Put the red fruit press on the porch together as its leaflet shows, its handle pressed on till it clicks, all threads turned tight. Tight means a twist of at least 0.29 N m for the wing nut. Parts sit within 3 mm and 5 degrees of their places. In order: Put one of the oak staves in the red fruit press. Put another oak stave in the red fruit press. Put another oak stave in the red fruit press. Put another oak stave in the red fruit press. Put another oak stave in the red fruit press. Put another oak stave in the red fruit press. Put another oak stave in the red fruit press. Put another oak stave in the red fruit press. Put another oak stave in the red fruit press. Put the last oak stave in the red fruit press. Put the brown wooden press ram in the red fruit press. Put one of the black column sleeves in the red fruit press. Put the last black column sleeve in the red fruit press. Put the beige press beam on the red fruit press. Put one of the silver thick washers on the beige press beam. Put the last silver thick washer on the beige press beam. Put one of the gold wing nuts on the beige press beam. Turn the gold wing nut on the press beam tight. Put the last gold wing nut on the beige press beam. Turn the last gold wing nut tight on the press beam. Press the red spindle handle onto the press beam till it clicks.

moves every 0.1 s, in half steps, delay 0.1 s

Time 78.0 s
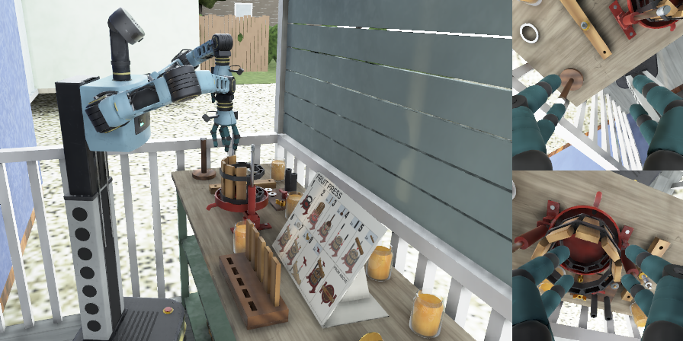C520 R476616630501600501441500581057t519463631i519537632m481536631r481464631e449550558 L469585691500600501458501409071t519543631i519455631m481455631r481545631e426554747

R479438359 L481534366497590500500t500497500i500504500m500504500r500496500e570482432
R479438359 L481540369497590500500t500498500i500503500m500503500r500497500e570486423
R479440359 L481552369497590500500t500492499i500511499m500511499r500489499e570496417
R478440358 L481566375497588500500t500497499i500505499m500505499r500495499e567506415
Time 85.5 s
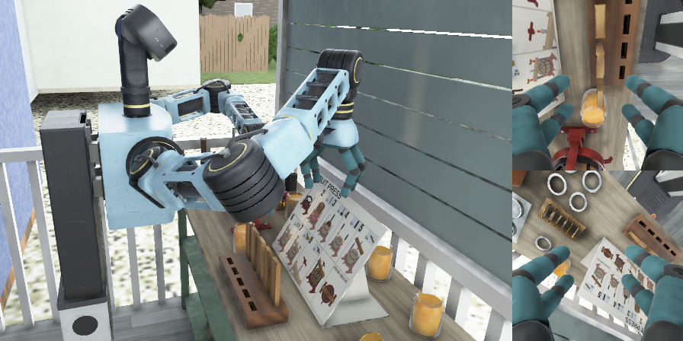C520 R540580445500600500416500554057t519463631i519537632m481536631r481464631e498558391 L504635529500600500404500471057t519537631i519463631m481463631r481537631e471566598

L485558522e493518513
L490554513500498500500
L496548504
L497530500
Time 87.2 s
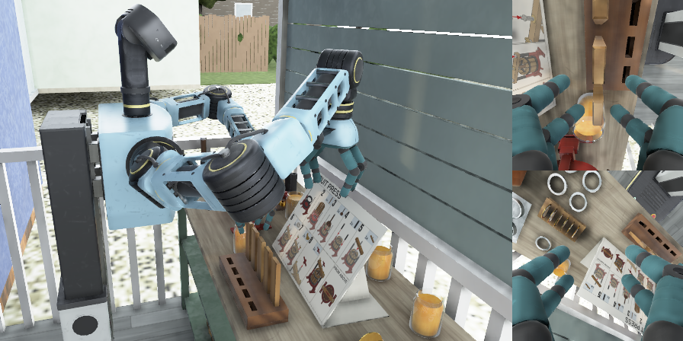C520 R540580445500600500416500554057t519463631i519537632m481536631r481464631e498558391 L502648532500600500405500468057t519537631i519463631m481479630r481521630e471570599

Lm500506500r500494500
Lm500506499r500494499
Lm500507499r500493499
Lm500507499r500493499
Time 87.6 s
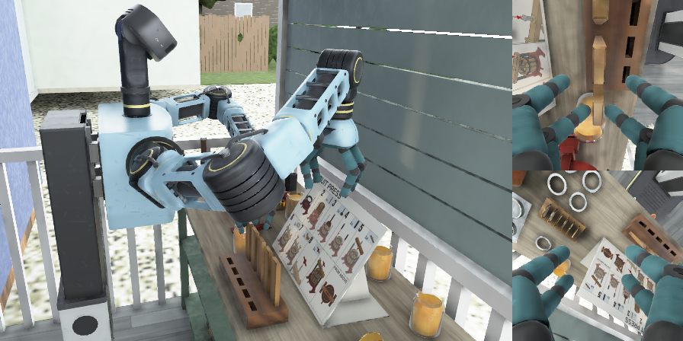C520 R540580445500600500416500554057t519463631i519537632m481536631r481464631e498558391 L502648532500600500405500468057t519537631i519463631m481486629r481514629e471570599

L497496503m500506499r500494499
L497474503m500507498r500493498
L497448503
L500418503500496500500
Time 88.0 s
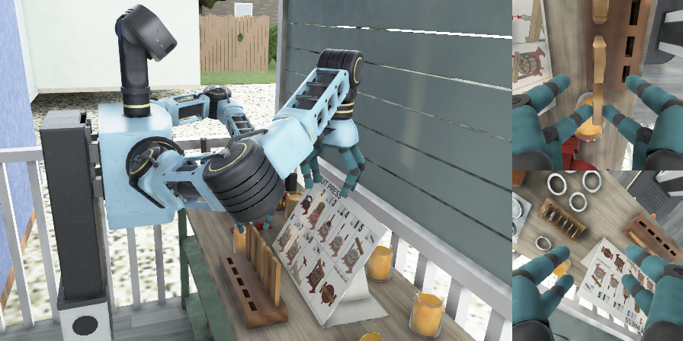C520 R540580445500600500416500554057t519463631i519537632m481536631r481464631e498558391 L502645532500600500405500468057t519537631i519463631m481488630r481512630e470569599

L503396508500492500500
L515382531500484500500
L531376557500476500500
L551392589499468501500
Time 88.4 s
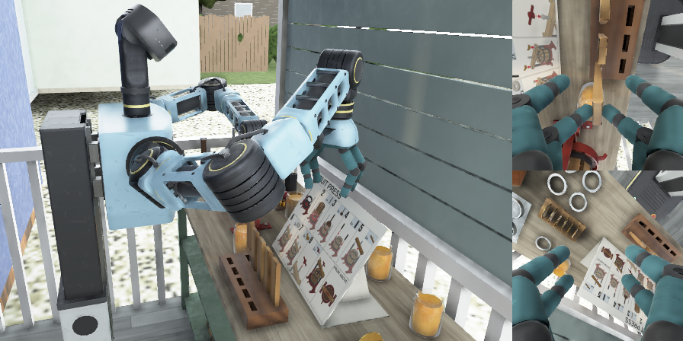C520 R540580445500600500416500554057t519463631i519537632m481536631r481464631e498558391 L504627535501600500407501463057t519537631i519463631m481488630r481512630e465561602

L565414614500464503500e458476529
L572438631501460501500e465488525
L573452641503456500500e469492521
L565460647503452500500e472500521
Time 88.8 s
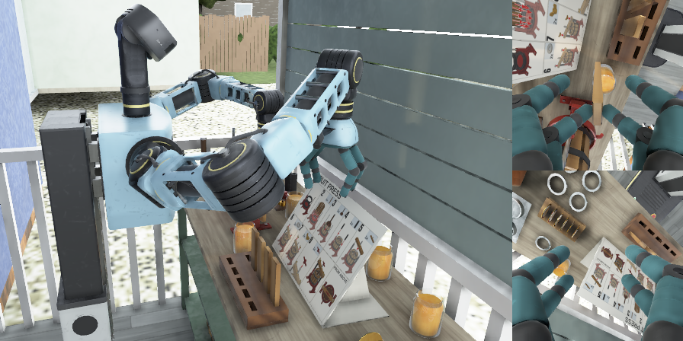C520 R540580445500600500416500554057t519463631i519537632m481536631r481464631e498558391 L514614551500600499416499446057t519537631i519463631m481488630r481512630e460559606

L552462651501450499500e475498518
L534464656501448499500e469498521
L519462661501448499500
L500462663503448500500
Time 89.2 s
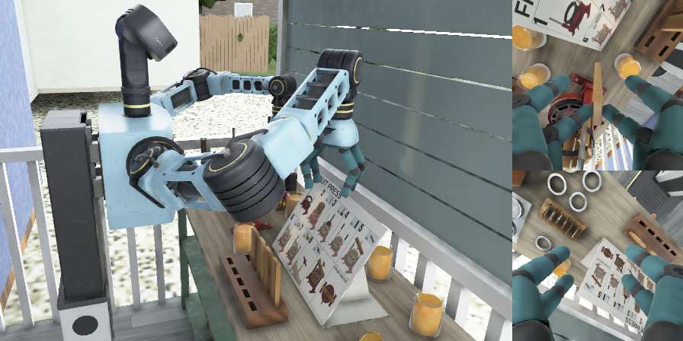C520 R540580445500600500416500554057t519463631i519537632m481536631r481464631e498558391 L524607577500600499435499424057t519537631i519463631m481488630r481512630e454558610

L485462662503450500500
L468464659503450500500
L453464657503452500500
L439464652503454500500
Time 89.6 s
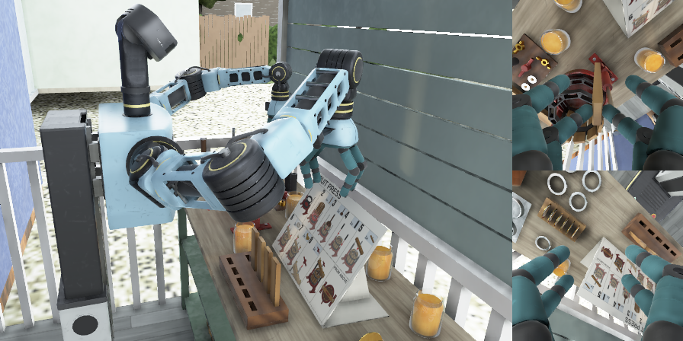C520 R540580446500600500416500554057t519463631i519537632m481536631r481464631e498558391 L522600608500600499464499407057t519537631i519463631m481488630r481512630e445559615

L429466648503458500500e452498518
L423466639503464500500e455498515
L422470630501468501500e462496511
L432474607501476501500
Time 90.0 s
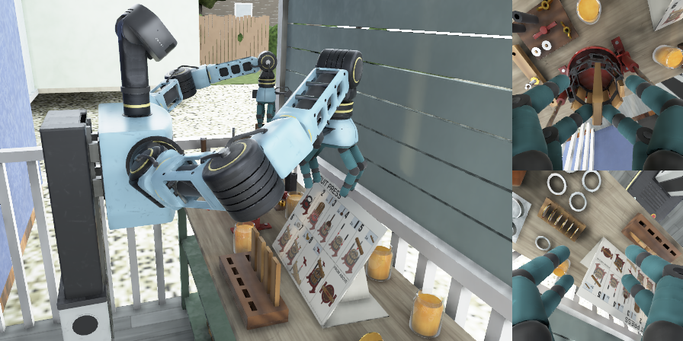C520 R540580446500600500416500554057t519463631i519537632m481536631r481464631e498558391 L512594631501600499486499401057t519537631i519463631m481488630r481512630e438559618

L448482581503484503500
L470488546
hold
L493498504503498500500
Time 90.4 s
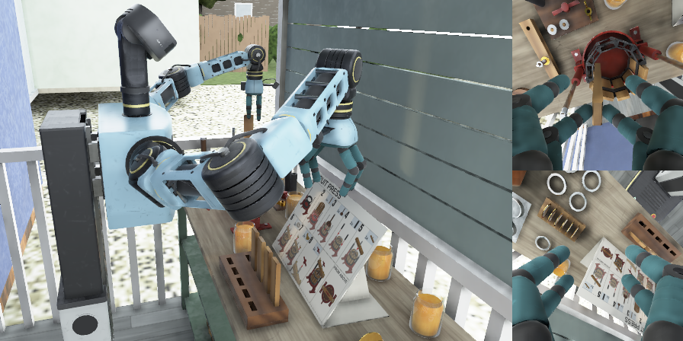C520 R540580446500600500416500554057t519463631i519537632m481536631r481464631e498558391 L502591646500600499497499400057t519537631i519463631m481488630r481512630e434559619

hold
hold
hold
hold
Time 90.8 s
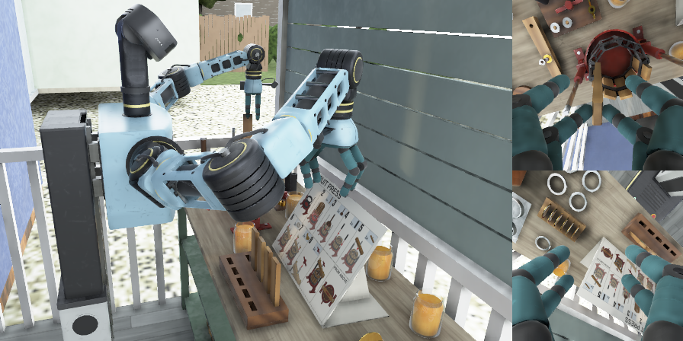C520 R540580446500600500416500554057t519463631i519537632m481536631r481464631e498558391 L501591647500600500498500400057t519537631i519463631m481488630r481512630e433559619

hold
L500498497
hold
L498498496
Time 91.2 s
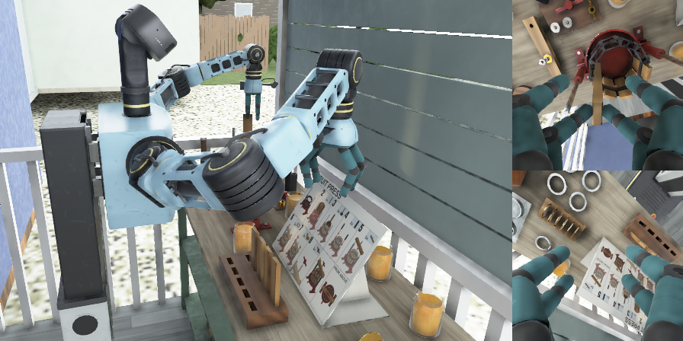C520 R540580446500600500416500554057t519463631i519537632m481536631r481464631e498558391 L502591647500600500498500400057t519537631i519463631m481488630r481512630e433559619

hold
hold
hold
L483502512500498500500
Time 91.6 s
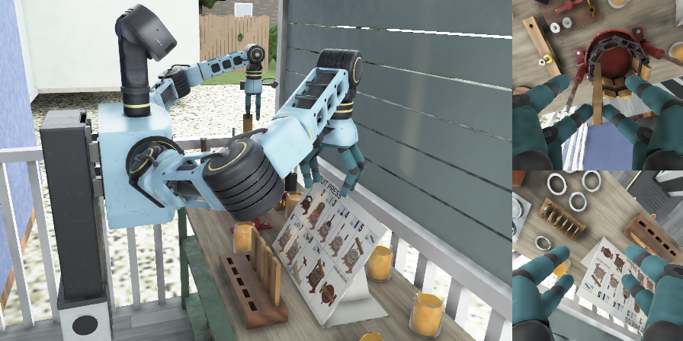C520 R540580446500600500416500554057t519463631i519537632m481536631r481464631e498558391 L502591647500600500498500400057t519537631i519463631m481488630r481512630e433559619

L471510522500496500500
L468524525500494500500
L475536518
L486544509
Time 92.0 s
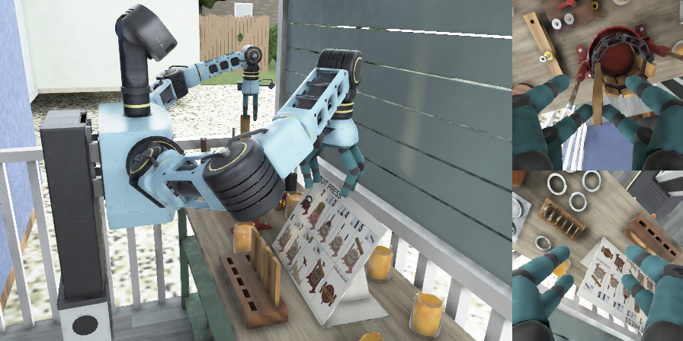C520 R540580446500600500416500554057t519463631i519537632m481536631r481464631e498558391 L498593650501600500500500400057t519537631i519463631m481488630r481512630e430561620

L493542502
L497528497
L497512497
hold
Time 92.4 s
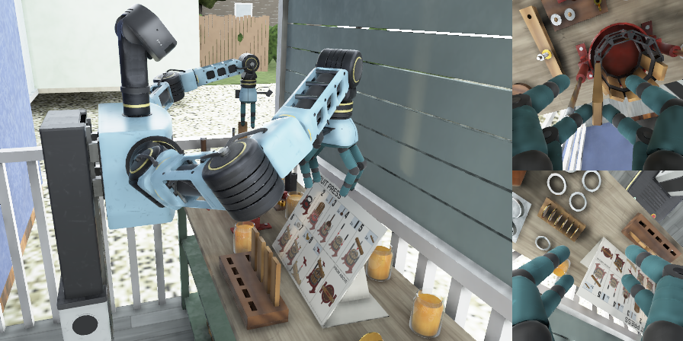C520 R540580446500600500416500554057t519463631i519537632m481536631r481464631e498558391 L497600651500600500500500400057t519537631i519463631m481488630r481512630e428563621

hold
hold
L499504499
L499508499
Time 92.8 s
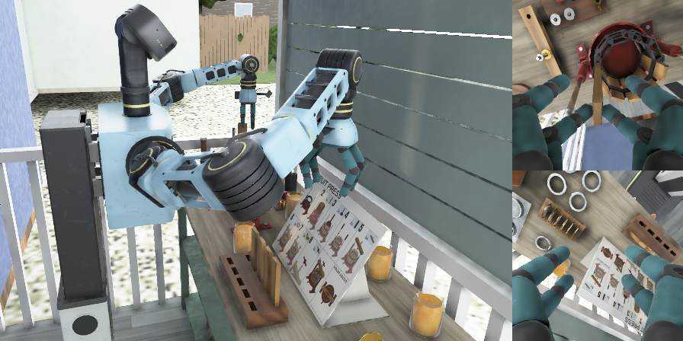C520 R540580446500600500416500554057t519463631i519537632m481536631r481464631e498558391 L497600651500600500500500400057t519537631i519463631m481488630r481512630e428563621

L499512499
L497514497
L497516497
L497516497
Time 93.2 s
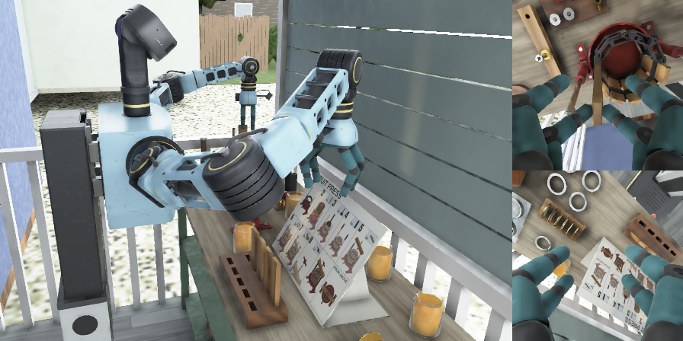C520 R540580446500600500416500554057t519463631i519537632m481536631r481464631e498558391 L497602651500600500500500400057t519537631i519463631m481488630r481512630e428564621

hold
L499504499
hold
hold
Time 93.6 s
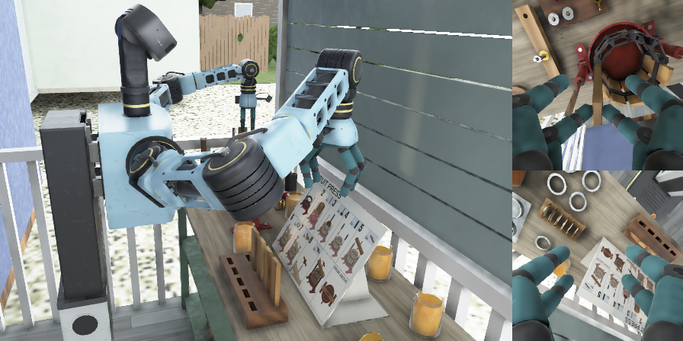C520 R540580446500600500416500554057t519463631i519537632m481536631r481464631e498558391 L497605651500600500500500400057t519537631i519463631m481488630r481512630e427565621

hold
L497524497
L497550497
L496576499
L497586500
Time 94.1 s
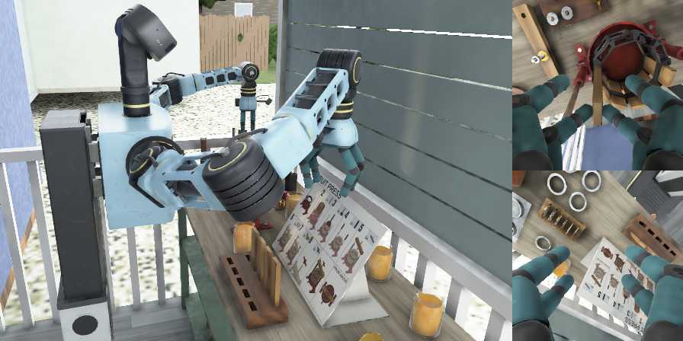C520 R540580446500600500416500554057t519463631i519537632m481536631r481464631e498558391 L497610651500600500500500400057t519537631i519463631m481488630r481512630e426567622

L497582500
L499568499
L497556497
L497550497
